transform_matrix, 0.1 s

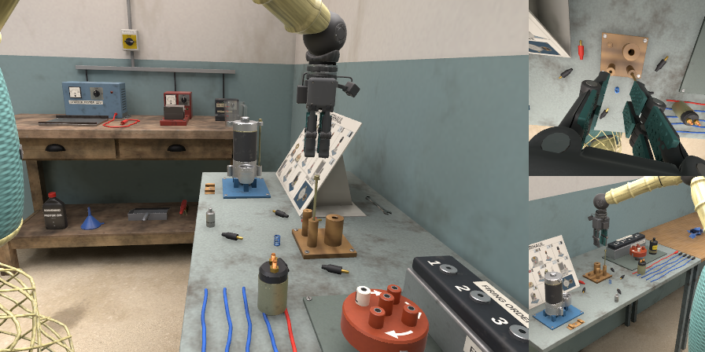R 755 -473 232, 0 0 -100, -58 -81 0, 31. Base. Camera 242 -1065 392, 52 81 -29, 85 -53 3
matrix: 0.812 -0.583 0.002 0.755 -0.583 -0.812 0.005 -0.473 -0.001 -0.005 -1.000 0.232; gripper: 0.031
base: 0.000 0.000 0.000

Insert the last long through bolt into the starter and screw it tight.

matrix: 0.890 -0.457 -0.001 0.748 -0.457 -0.890 -0.003 -0.502 0.000 0.003 -1.000 0.226
